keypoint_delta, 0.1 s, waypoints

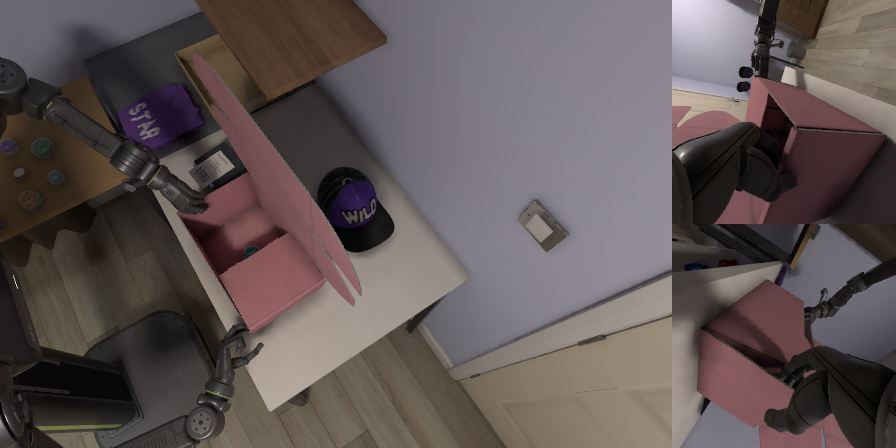R -191 1040 173, 80 17 58, -54 -23 81, 34, tips 12 16 104, 20 62 105, 5 63 105, -8 34 55, -18 33 50. L -353 1014 512, 45 85 29, -54 0 84, 7, tips 11 -29 104, 17 -49 105, 3 -49 105, -8 -36 47, -18 -35 43. Base. Camera 1169, 0 91 41, 100 0 0

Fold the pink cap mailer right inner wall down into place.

R504504495491500513503494495t500505500i500496500m500495500l500500500 L500500500504500494496500506t504469483i499519491m501513493r500502500l500501501 B500500500
